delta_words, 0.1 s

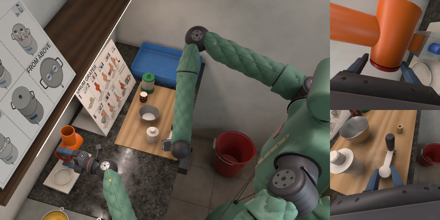R 168 1362 967, -14 71 69, 98 0 19, 31. L -305 1249 772, -93 14 33, 13 99 -5, 89. Camera 1389, 8 76 65, 99 -10 0

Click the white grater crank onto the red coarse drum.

R up 10 close 14 L left 2 near 3
